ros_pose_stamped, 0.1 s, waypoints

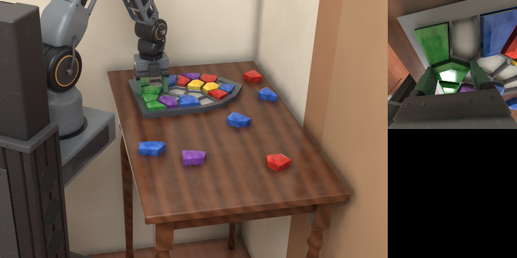R 439 -87 810, 1 0 -100, 62 -78 0, 70. Base. Camera -1126 -833 1680, 81 31 -50, 38 -93 3
pose: {position: {x: 0.4385, y: -0.0866, z: 0.8104}, orientation: {x: 0.944, y: 0.330, z: 0.002, w: 0.001}}
gripper: {position: 0.0699}
base: {forward: 0.0000, left: 0.0000, turn_left: 0.000}

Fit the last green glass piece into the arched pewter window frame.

pose: {position: {x: 0.4384, y: -0.0865, z: 0.8092}, orientation: {x: 0.944, y: 0.329, z: 0.002, w: 0.004}}
gripper: {position: 0.0758}
base: {forward: -0.0003, left: 0.0000, turn_left: 0.001}
